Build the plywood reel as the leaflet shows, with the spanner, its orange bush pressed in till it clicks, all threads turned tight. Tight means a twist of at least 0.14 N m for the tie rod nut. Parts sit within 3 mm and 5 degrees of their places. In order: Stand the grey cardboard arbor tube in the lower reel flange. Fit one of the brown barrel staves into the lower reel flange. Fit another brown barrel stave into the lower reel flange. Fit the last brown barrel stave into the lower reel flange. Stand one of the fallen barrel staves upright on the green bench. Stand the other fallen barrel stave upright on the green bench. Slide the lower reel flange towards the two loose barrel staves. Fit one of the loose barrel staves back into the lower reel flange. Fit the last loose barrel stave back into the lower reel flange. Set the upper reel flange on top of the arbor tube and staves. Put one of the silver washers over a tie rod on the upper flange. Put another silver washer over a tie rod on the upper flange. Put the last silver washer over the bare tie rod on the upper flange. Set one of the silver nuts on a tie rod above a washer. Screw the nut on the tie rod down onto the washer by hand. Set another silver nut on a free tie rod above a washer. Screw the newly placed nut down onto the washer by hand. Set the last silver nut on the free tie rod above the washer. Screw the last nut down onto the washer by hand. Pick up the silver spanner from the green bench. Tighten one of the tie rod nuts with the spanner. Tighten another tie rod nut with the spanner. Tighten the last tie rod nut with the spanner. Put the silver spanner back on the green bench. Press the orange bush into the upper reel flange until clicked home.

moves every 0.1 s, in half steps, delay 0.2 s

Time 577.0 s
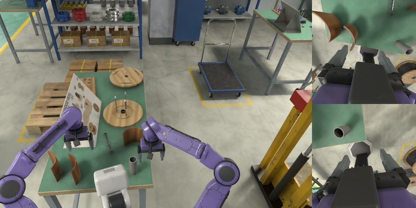C541 R500729410500600500599500512094e572687369 L415725422500600500599500512094e378685348

hold
R500496500 L500496500
R500490500e500490500 L500490500e500490500
R500478500e500478500 L500478500e500478500
R500464500e500464500 L500464500e500464500
R500452500e500452500 L500452500e500452500
R500440500e499444498 L500438500e502444499
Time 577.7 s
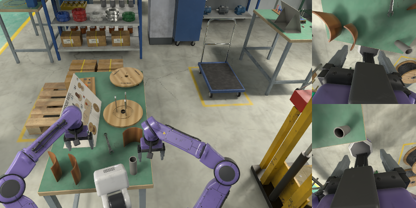C541 R500727411500600500599500512094e572685369 L415723422500600500599500512094e378683348

R500430500e498438497 L500430500e504438499
R500432500e499438498 L500434500e503438498
R500434500e499440498 L499436498e502438499
R500440500e500442500 L500440500e502440499
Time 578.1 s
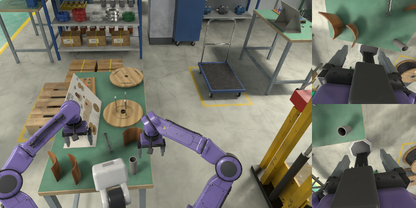C541 R500717411500600500599500512094e571675368 L415714422500600500599500512094e379674348

R500444500e500442500 L500442500e500442500
R500444500e500442500 L500442500e500442500
R502442499e500442500 L502442499e500442500
R500442497e500442500 L502444499e498444501
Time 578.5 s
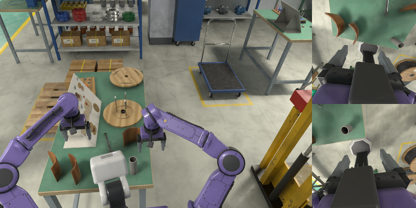C541 R500708411500600500599500512094e571666368 L415704422500600500599500512094e379664348

R499442498e500442500 L500442500e500442500
R500442500e500442500 L500442500e500442500
R500444500e500442500 L500444500e500442500
R500444500e500444500 L500444500e500442500
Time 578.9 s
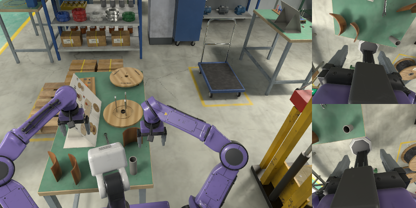C541 R500699410500600500599500512094e571657368 L415695422500600500599500512094e379655348

R500444500e500444500 L500444500e500444500
R500444500e500444500 L500444500e500444500
R500444500e500444500 L500444500e500444500
R500444500e500444500 L500444500e498444501
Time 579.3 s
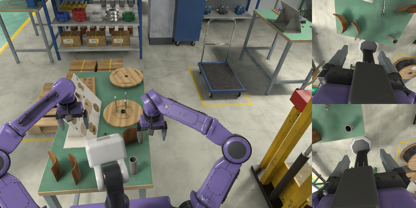C541 R500690411500600500599500512094e571648368 L415686422500600500599500512094e379646348

R500442500e500444500 L500442500e500444500
R500444500e500444500 L500444500e500444500
R500448500e501446502 L500448500e497446500
R500456500e504448502 L500456500e494448499
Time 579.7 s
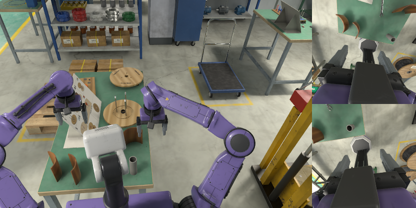C541 R500680411500600500599500512094e571640368 L415676422500600500599500512094e379638348

R500466500e505458503 L499466498e493458501
hold
hold
L500496500
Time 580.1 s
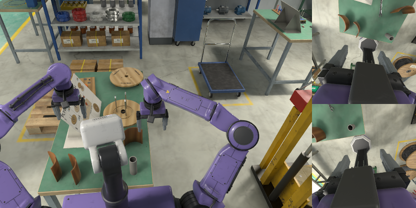C541 R500674411500600500599500511094e572632369 L415671422500600500599500512094e378631348

hold
hold
L506482501500500500478
L513470500
L528478500
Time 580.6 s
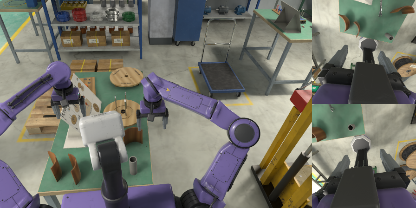C541 R500674411500600500599500512094e572632369 L415670422500600500599500512094e378630348

L546502500
L567540501
L582572501e518506529
L594594502e519512536
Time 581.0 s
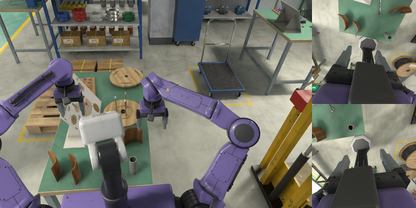C541 R500674410500600500599500512094e572632369 L421669422500600500599500512072e382628350

R500500500 L597604503e525514541
L599608503e533516545
L601610502e540516547
L602610501e545518551
